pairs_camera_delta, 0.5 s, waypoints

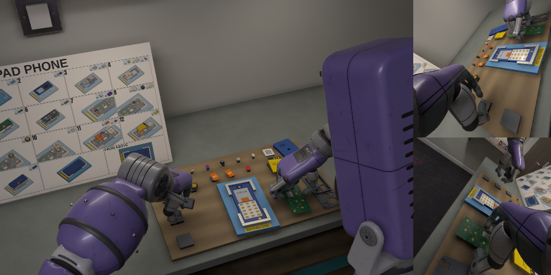R 199 138 1025, 0 78 63, -97 14 -18, 29, tips 16 17 107, 16 77 108, 6 44 75, -10 40 66. L -58 159 941, 0 77 63, -34 60 -73, 3, tips 17 -33 106, 19 -60 108, 7 -44 74, -10 -40 66. Base. Camera 761, 0 -78 -63

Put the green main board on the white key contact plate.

R: position x=+0 y=+0 z=+0 grip=-7 thumb thumb_x=+0 thumb_y=+4 thumb_z=+0 index index_x=+0 index_y=-5 index_z=-1 middle middle_x=+0 middle_y=+0 middle_z=-3 ring ring_x=+0 ring_y=+0 ring_z=-3 | L: grip=-1 thumb thumb_x=+0 thumb_y=+0 thumb_z=+0 index index_x=+0 index_y=+0 index_z=+0 middle middle_x=+0 middle_y=+0 middle_z=+0 ring ring_x=+0 ring_y=+0 ring_z=+0 | base forward=+0 left=+0 turn_left=+0.0
